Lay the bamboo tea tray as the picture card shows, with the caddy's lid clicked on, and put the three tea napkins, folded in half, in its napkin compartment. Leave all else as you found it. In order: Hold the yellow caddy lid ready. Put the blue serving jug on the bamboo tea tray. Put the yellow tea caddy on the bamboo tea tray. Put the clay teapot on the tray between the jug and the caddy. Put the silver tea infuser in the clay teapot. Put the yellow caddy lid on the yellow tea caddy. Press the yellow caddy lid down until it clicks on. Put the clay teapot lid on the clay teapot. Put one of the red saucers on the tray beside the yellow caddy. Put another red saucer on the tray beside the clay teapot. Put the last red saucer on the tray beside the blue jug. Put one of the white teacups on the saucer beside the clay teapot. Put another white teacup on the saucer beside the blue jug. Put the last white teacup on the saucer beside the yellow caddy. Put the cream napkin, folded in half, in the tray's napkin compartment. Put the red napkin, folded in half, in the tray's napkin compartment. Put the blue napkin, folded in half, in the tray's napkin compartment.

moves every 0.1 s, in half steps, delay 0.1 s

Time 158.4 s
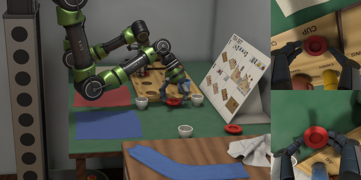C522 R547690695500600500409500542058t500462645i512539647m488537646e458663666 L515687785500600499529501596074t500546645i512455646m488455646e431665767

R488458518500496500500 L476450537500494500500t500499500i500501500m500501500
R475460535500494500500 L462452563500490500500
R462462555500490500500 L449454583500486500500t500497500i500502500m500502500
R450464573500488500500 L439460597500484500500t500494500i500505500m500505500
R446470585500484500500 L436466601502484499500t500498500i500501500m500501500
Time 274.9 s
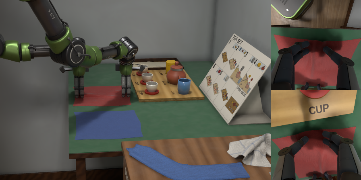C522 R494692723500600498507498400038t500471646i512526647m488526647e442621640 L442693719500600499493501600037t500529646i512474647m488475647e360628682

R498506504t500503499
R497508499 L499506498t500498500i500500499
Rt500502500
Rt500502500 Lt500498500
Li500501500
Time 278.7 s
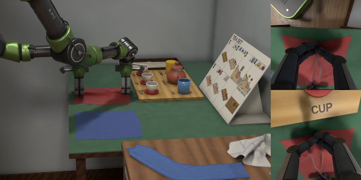C522 R494693724500600498507498400000t500496641i512507644m488506644e442620641 L443693719500600499493501600000t500506642i512491644m488492644e360628682

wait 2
R497494499i500484492 L498496501
R497488499t500518489 L498488501
R500474500 L497476499
R500462500 L497462499t500482490m500515493
R499450498 L499454498
R497446499 L499448498
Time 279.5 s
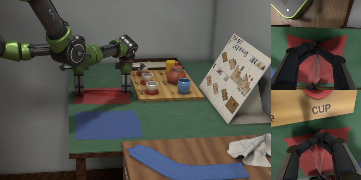C522 R494690724500600498507498400000t500497641i512507644m488506644e442621641 L442690719500600499493501600000t500505641i512493644m488492644e359628682

R497444499500498500500 L499446498i500515493
R499444498 L497444499500498500500
R499442498503498501500 L497442499
R499442498 L497442499
R497440499503498501500 L497442499
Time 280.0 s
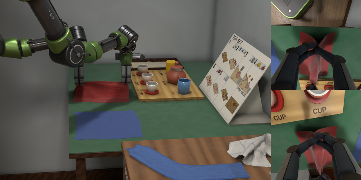C522 R494679724500600499507499400000t500497641i512507644m488506644e441621640 L442679719501600499492501600000t500505641i512493644m488492644e359628682

R497440499 L499442498503498501500
R498438501504498500500 L500440500
R500436504507498500500 L499438503506498501500
R502434511513498501500 L501436509511498502500
R505432518516496502500 L503434515518498502500
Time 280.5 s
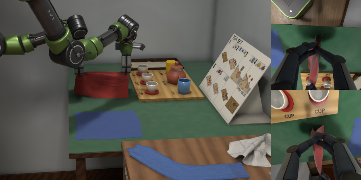C522 R494667725500600502509502400000t500497641i512507644m488506644e441621639 L443667719500600501491499600000t500505641i512493644m488492644e361627682

R506434524521496503500 L507434522521496503500
R510438530523496502500 L509436525523496502500
R511444536525498503500 L511442531523496502500m500516493
R513450542523498502500 L511450536524496504500
R513456549523498502500 L513454546524498504500
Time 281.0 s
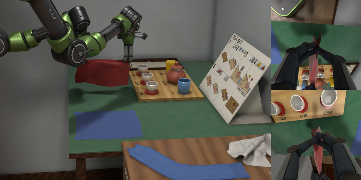C522 R496655731498599516511516402000t500497641i512507644m488506644e443621640 L444655724499599515489485598000t500505641i512493644m488492644e365626682

R515460557523496502500 L516460554524498504500
R519462566523496502500 L520462564523498502500t500481489
R522464574523496502500 L522466571523498502500
R525470579521498503500 L526470576523498502500
R524474582521498503500 L526474576523498502500
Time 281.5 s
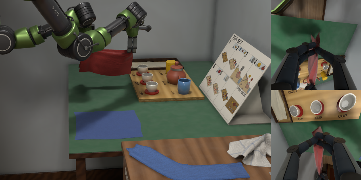C522 R500647744496595531513531406000t500497641i512507644m488506644e448616644 L448647736496595530488470595000t500505641i512493644m488492644e371623684

R521480570518498502500 L522480567518498502500
R515486552 L514486551514498500500
R507492529507500500500 L507492529
L501496513
hold
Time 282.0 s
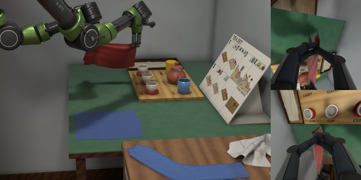C522 R503644756494592539513540409000t500497641i512507644m488506644e453609651 L452644748494592540487460591000t500505641i512493644m488492644e376619687

hold
hold
hold
L497498499
hold
hold
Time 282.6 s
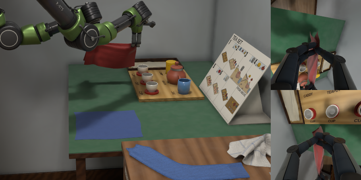C522 R503644756494592540513540409000t500497641i512507644m488506644e453609651 L452644748495591540487460591000t500505641i512493644m488492644e376619687

hold
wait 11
B503500500
B508501500
B515502500
B522503500
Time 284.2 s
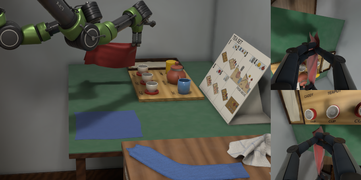C522 R504644757494592540513540409000t500497641i512507644m488506644e454609653 L453644749495591540487459590000t500505641i512493644m488492644e377619688

R500500504500500500500 B529504500
B535505499
B540506499
R497498499 B545506499
B549506500
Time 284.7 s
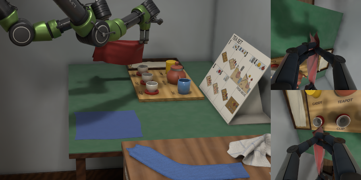C522 R514644772494592540513540409000t500497641i512507644m488506644e463609666 L463644764495591540487460591000t500505641i512493644m488492644e385619702

B552507500
B555507500
B557507499
B557508499
B557508499
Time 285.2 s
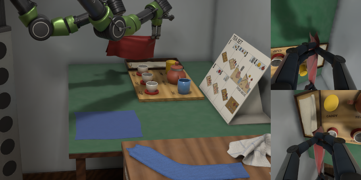C522 R530644795494592540512540409000t500497641i512507644m488506644e477609689 L478644788495591540488460591000t500505641i512493644m488492644e400619725

B556507500
B553507500
B550507500
B547506499
B543506499
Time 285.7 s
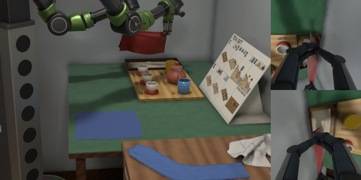C522 R545644819494592540512540409000t500497641i512507644m488506644e492609712 L494644811495591540488460591000t500505641i512493644m488492644e415619748

B537505500
B531504500
B525503500
B518503499
B511502500
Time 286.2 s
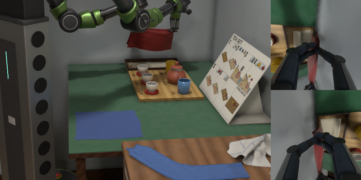C522 R554644833494592540512540409000t500497641i512507644m488506644e502610728 L503644826495592540488460591000t500505641i512493644m488492644e426619764

hold
hold
hold
hold
hold
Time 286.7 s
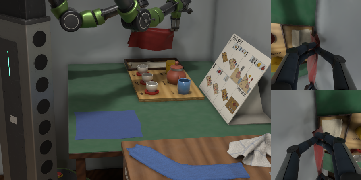C522 R555644834495591540512540409000t500497641i512507644m488506644e504610730 L503644827495591540488459591000t500505641i512493644m488492644e427619766

hold
hold
hold
hold
hold
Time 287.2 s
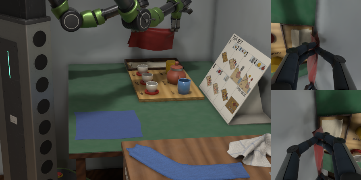C522 R555644834494592540512540409000t500497641i512507644m488506644e504609730 L504644827495591540488460591000t500505641i512493644m488492644e427619766

hold
hold
hold
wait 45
R497504502 L497506502
R496512505503500501500 L497516507503500501500
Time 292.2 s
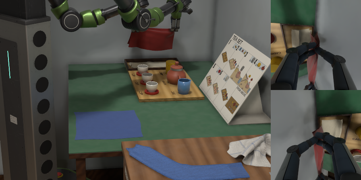C522 R555644834494592540512540409000t500497641i512507644m488506644e504609730 L504644827495591540488460591000t500505641i512493644m488492644e427619766

R496526512504500500500 L496534512
R496536517506500501500 L496548519506500501500
R496544519507500500500 L495558522507500500500
R498548518507500500500 L495560522507500500500
R496548517507500500500 L496560519507500500500
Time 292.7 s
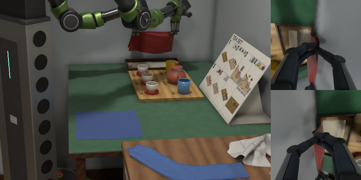C522 R555649837494590542512543410000t500497641i512507644m488506644e504609731 L504651830494590542488457590000t500505641i512493644m488492644e426620767

R497546514t500517490 L496556517
R498544511504500500500 L496554512504500500500
R497542507504500500500 L497550509504500500500
R498540504 L496548505
R498538501 L497544502m500516492
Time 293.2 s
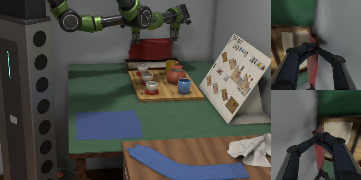C522 R555659840494589546512546412000t500497641i512507644m488506644e505607733 L503662833494589546488454588000t500505641i512493644m488492644e426620767

R499536498 L497540499
R497534495 L498538497
R499532491 L498534494
R499530487 L500532488
R500530478496500500500 L501528483496500500500
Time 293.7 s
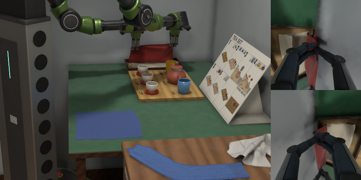C522 R555667840494588546512547412000t500497641i512507644m488506644e506606733 L503671833494588546488453588000t500505641i512493644m488492644e426620767

R500530471493500500500 L501526476492500498500
R502530466489500498500 L500524471489500498500
R501530464489500498500 L499522469489500498500
R502530466486500497500 L500522471487500499500
R502530466486500497500 L500522471487500499500
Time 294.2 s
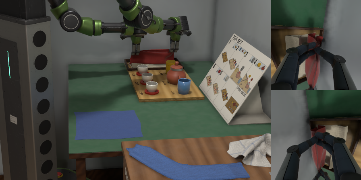C522 R555673835494591542512543410000t500497641i512507644m488506644e506607732 L504676829495590542488457590000t500505641i512493644m488492644e426620767

R502530466484500498500 L502522470484500498500
R502530466484500498500 L502520470483500496500
R503528467484500498500 L501520473482500498500
R503526467483500496500 L501518473483500496500
R501522468484500498500 L501516476484500498500
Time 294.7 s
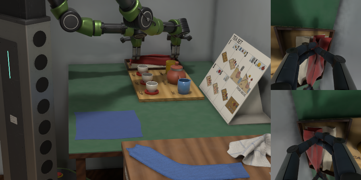C522 R556680828495594533513533407000t500497641i512507644m488506644e506608731 L505681823496594533487467593000t500505641i512493644m488492644e426620766

R502520470484500498500 L501514476486500497500
R501516473487500499500 L500512478487500499500
R503514475489500498500 L500512478487500499500
R500510478492500498500i500484492 L499508484490500499500
R499506484493500497500 L500506488
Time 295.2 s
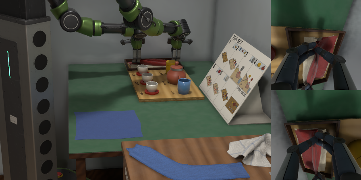C522 R557684822496597524513524404000t500497641i512507644m488506644e506608730 L505684818497597524487476596000t500505641i512493644m488492644e427620766

L498502494
R497500495497500499500m500485492 L498500497497500499500
hold
R497498499
hold
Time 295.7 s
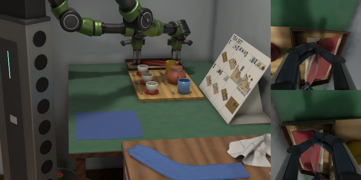C522 R557686820497598521513521403000t500497641i512507644m488506644e506609730 L506685816497598520487479597000t500505641i512493644m488492644e427620766

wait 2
Lt500482489
R498496497t500511494i500489495m500490495 L498498497t500488494i500511496m500511495
R498496494499500498500t500498501i500499500m500501500 L498498494t500501500i500499500m500500499
R498496494497500499500t500488504i500507502m500508502 L499498491497500499500t500510503i500493502m500493502
R498496494t500487504i500509502m500510502 L499498491t500513504i500491502m500491502
R498496494497500499500t500485503i500511502m500511502 L499498491t500514503i500489502m500490502
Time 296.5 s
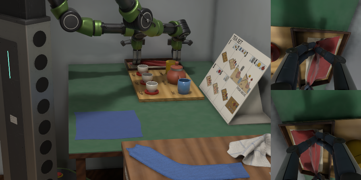C522 R557686820497598520513520403000t500493643i512508645m488508645e506609729 L506685816497598520487480597000t500507642i512491645m488491645e427620766

R497494495497500499500t500493501i500506501m500506501 L499496491497500499500t500507502i500493501m500494501
R497494495497500499500t500495500i500505500m500505500 L498496489497500499500t500505500i500495500m500495500
R497492495497500499500t500497500i500504500m500504500 L500496488496500498500t500504500i500496500m500496500
R498492494497500499500t500497500i500504500m500504500 L500498488m500496500
R497492492494500499500t500496500i500504500m500504500 L500498488496500500500t500503500i500496500m500496500
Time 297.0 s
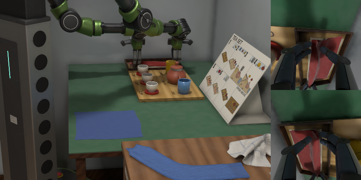C522 R558685819497598518513518403023t500479645i512519646m488519646e505609729 L506685814498598518487482597024t500521645i512480646m488480646e426620766

R497492492 L500496488496500500500
R497492492t500497500i500503500m500503500 L500494488496500500500t500502500m500498500
R498490494497500499500 L499494487
R498488494494500499500t500498500i500502500m500502500 L499492487496500498500t500502500i500498500m500498500
R498484494 L500488486494500499500
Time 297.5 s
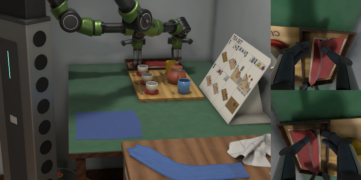C522 R558684818498599516513516402032t500475645i512524647m488524646e505610729 L506685812498599515487485598032t500525645i512476646m488476647e426620765

R498480494494500499500t500498500i500503500m500503500 L499486487t500503500i500497500m500497500
R498478494494500499500m500502500 L500482488494500499500t500502500m500498500
R498476494494500499500t500496500i500504500m500504500 L497478492494500499500t500504500i500496500m500496500
R498470497494500499500t500497500 L498472494494500499500m500497500
R498468497494500499500t500497500i500503500m500503500 L498470497494500499500t500503500i500497500m500497500
